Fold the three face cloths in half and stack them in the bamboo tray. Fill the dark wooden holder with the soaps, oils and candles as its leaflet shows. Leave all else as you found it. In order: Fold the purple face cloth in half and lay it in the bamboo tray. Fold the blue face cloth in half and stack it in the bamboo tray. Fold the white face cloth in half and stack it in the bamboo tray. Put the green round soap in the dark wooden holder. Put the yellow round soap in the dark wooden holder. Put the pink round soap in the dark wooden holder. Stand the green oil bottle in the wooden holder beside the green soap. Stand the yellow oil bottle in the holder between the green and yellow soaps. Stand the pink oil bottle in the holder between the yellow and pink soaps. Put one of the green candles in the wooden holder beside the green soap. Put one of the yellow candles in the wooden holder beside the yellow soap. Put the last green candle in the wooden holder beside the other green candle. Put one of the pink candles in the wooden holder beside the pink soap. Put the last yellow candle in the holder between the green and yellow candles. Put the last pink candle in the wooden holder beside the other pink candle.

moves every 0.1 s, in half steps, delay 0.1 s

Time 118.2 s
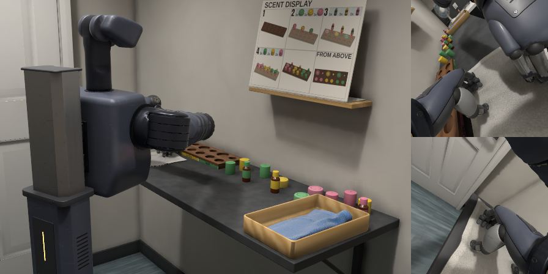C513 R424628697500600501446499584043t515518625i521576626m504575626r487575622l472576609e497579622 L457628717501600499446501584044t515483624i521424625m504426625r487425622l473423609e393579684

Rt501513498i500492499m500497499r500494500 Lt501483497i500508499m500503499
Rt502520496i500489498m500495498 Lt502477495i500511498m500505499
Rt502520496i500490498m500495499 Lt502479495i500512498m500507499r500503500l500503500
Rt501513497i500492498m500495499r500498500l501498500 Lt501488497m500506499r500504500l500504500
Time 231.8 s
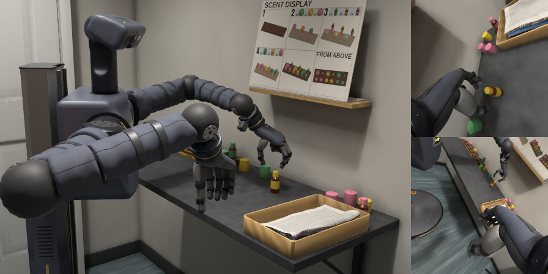C513 R500589484500600500533500594062t515509625i521585625m504585626r487586622l473588609e429561422 L558607612506597523403500526048t515484624i524422625m506422625r490460566l479461560e488553676

L507512490500498500500e511506491
L503512495
L501516498
L500516500
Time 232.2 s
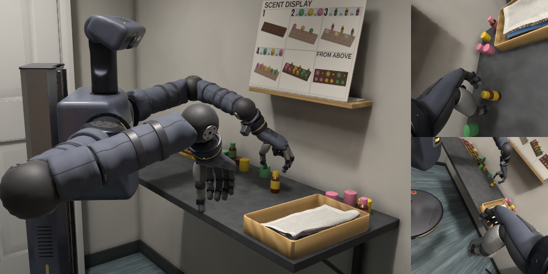C513 R500589484500600500533500594062t515509625i521585625m504585626r487586622l473588609e429561422 L559610611506597523403500525048t515484624i524422625m506422625r490460566l479461560e490554674

L502520501
L502522501
L502524501
L502524501
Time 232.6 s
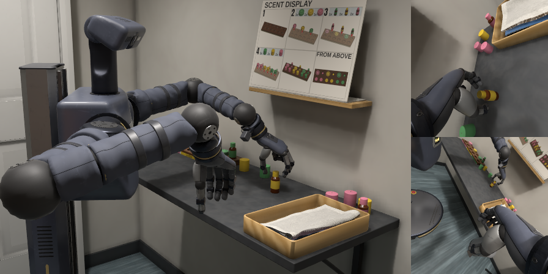C513 R500589484500600500533500594062t515509625i521585625m504585626r487586622l473588609e429561422 L559615611506597524403500525048t515484624i524422625m506422625r490460566l479461560e491557674

L502522501
L502522501
L501520503
L501516503
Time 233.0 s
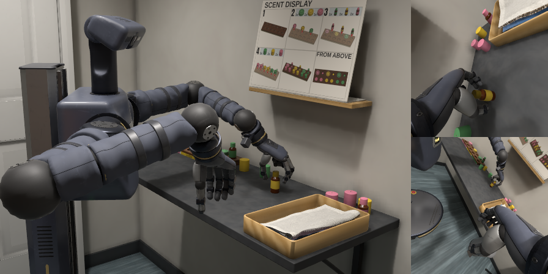C513 R500589484500600500533500594062t515509625i521585625m504585626r487586622l473588609e429561422 L559620611506597523403500525048t515484624i524422625m506422625r490460566l479461560e491559674

L502512501
L500508500
hold
hold
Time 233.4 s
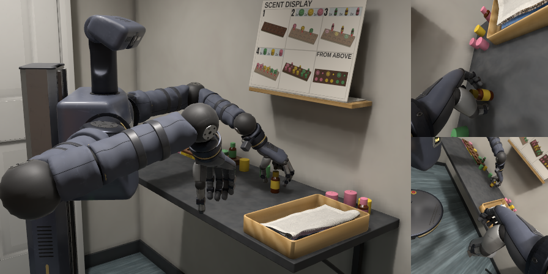C513 R500589484500600500533500594062t515509625i521585625m504585626r487586622l473588609e429561422 L559622611506597523403500525048t515484624i524422625m506422625r490460566l479461560e491560674

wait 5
Lt500498500i500501500m500501500
Lt501494500i500503500m500503500r500500499l500500499
Lt500497500i500504500r500500501l501500500
Lt500497500i500502500r499500500
Lt500492499i499505499m500505499r500500498l500499499
Lt500498500i500502500m500501500r500500499l500499500
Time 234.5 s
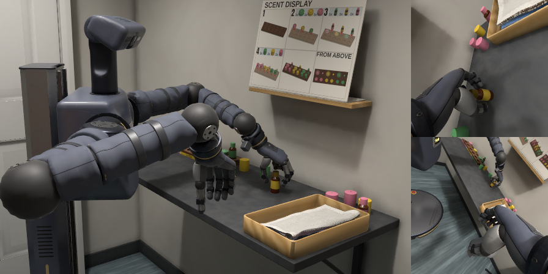C513 R500589484500600500533500594062t515509625i521585625m504585626r487586622l473588609e429561422 L559622611506597523403500525039t515479624i524426625m506425625r490460566l479461559e491560674

Lt500495499i500504499m500503499r500500499l500500499
Lt500502500i500499500m500499500r500500501l500501501
Lt500496500i500502500m500502500l500501500
Lt500500501m500502501r500500501l500500501
Lt500498500i500501500m500501500
Lt500492498i500504499m500504499r500500498l501499498
Lt500501500i500499500m501500500r500500501l501500500
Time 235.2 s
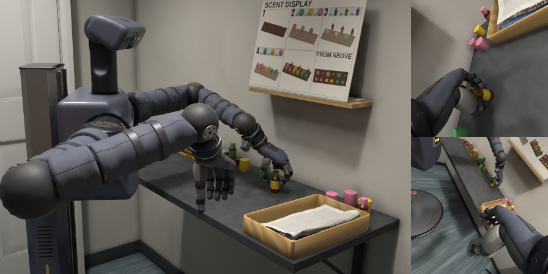C513 R500589484500600500533500594062t515509625i521585625m504585626r487586622l473588609e429561422 L559622611506597523403500525031t515475624i524429625m506429625r490460566l478461560e491560674

Lt500497500i500501500m500502500r500500499
Lt501494499i500503500m500504499r500499498l500500498
Lt501487497i499506499m500506498r500500497l500500497
Lr500500497
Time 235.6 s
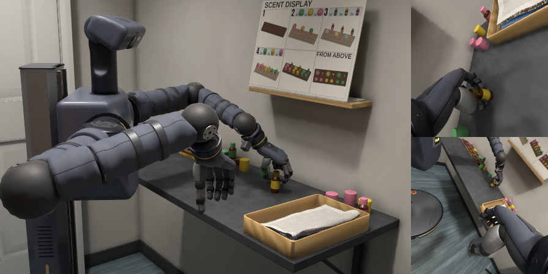C513 R500589484500600500533500594062t515509625i521585625m504585626r487586622l473588609e429561422 L559622611506597523403500525025t515471624i524431625m506431625r490459564l479461558e491560674

Li499506499m500506498r500500497l501499498
Ll501499498
Lm499507498r500500497l501499498
Lt500489497r500500497l500500498
